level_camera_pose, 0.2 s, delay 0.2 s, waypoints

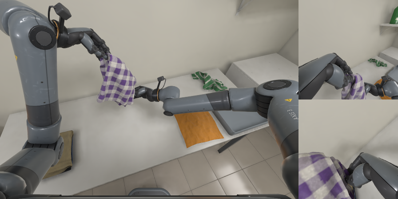R -110 498 427, -95 0 -30, -26 49 83, 0, tips 14 38 124, 24 48 124, 6 50 126, -13 48 121. L -156 263 409, 57 82 3, 6 -1 -100, 0, tips 16 -42 122, 24 -57 125, 6 -58 124, -13 -53 121. Base. Head 0 52. Camera 1684, 0 78 62, 100 0 0
R472625357405500470474549583000t500500500i500500500m500500500r500500500 L461566352557582503506499400000t500500500i500500500m500500500r500500500 B500500500 E500500

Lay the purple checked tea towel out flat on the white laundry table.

R473624357t507531486i498483492m500489494 Lt504478490i499515494m500509496 E499500
